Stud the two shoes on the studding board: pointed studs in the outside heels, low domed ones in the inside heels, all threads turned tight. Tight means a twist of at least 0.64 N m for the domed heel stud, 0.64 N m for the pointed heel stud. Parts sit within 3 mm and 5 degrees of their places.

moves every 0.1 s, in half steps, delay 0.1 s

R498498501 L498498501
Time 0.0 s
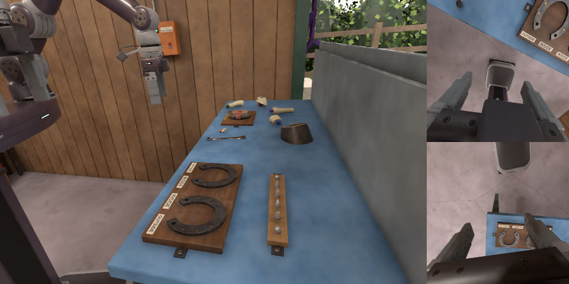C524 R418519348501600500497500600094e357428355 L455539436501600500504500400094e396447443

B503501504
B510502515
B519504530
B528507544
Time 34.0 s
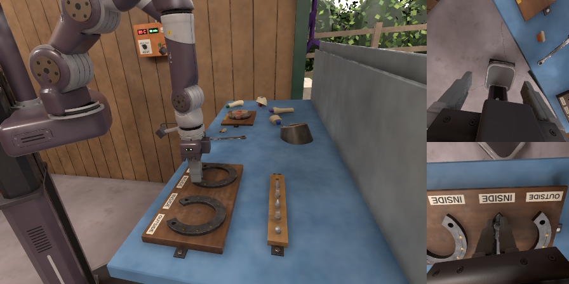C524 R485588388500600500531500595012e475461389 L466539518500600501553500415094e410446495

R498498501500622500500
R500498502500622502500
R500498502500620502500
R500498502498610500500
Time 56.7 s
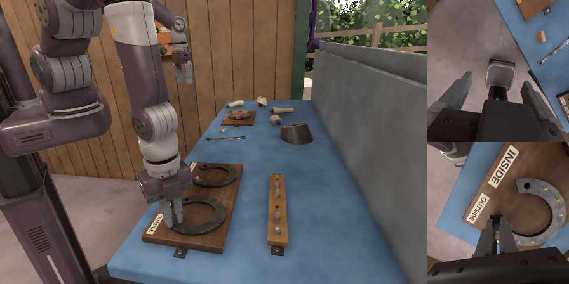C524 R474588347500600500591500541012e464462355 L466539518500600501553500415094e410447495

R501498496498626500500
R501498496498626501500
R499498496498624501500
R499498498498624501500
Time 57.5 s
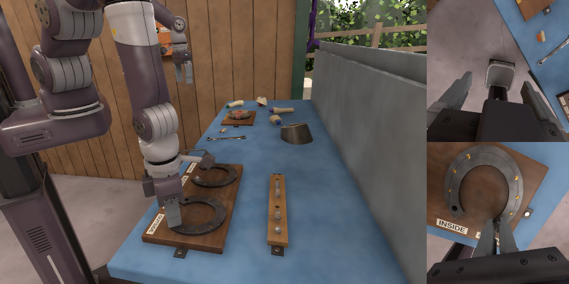C524 R475588347499600501511501401012e464462354 L466539518500600501553500415094e410447495

R499498498498588500514
R498498500498510500500
R496498499500428500500
R496498501500386498500
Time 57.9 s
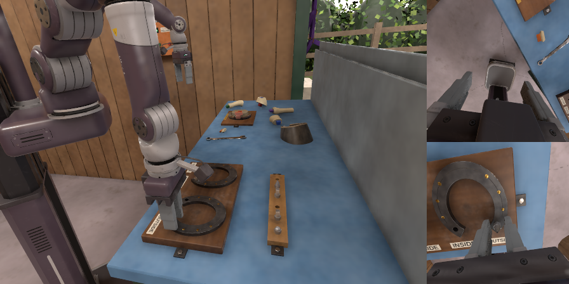C524 R475588347500600500488500401026e464462355 L466539518500600501553500415094e410447495

R498498501500378498500
R498498501500376498500
R498498500502376500500
R498498500502378500500
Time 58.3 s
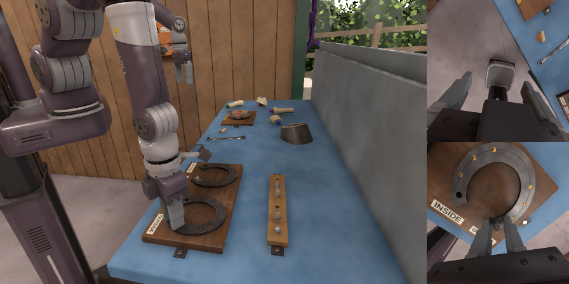C524 R475588347500600500577500436026e464462355 L466539518500600501553500415094e410447495

R498498501502378499500
R496498501502378499500
R496496499500378498500
R498496500500376498500
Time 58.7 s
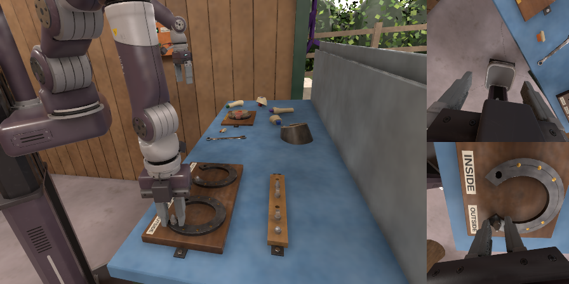C524 R475588347500600500600500508026e464462355 L466539518500600501553500415094e410447495

R498498501502376500500
R498500501502378500500
R498498501500378498500
R498498500500376498500
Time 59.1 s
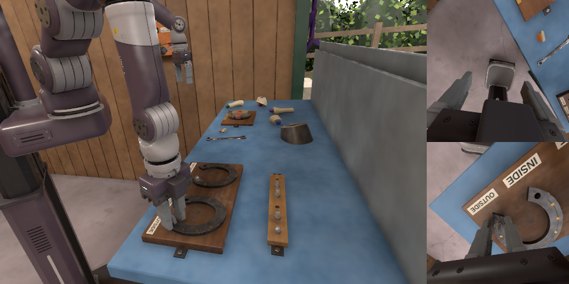C524 R475588347500600500556500583026e464462355 L466539518500600501553500415094e410447495

R498498500500376498500
R498498501502378500500
R498498501502378500500
R498498500500376498500
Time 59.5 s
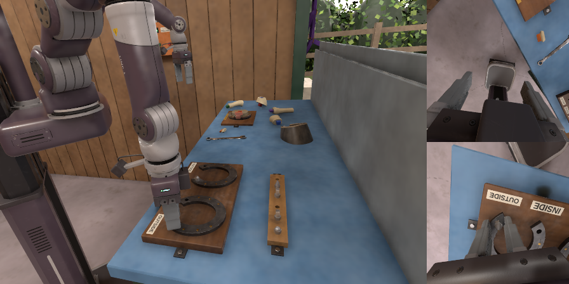C524 R475588347499600500472500596026e464462355 L465539518500600501553500415094e410447495

R498498500500376498500
R496496501500378498500
R496498501502380500500
R498498500502390500500
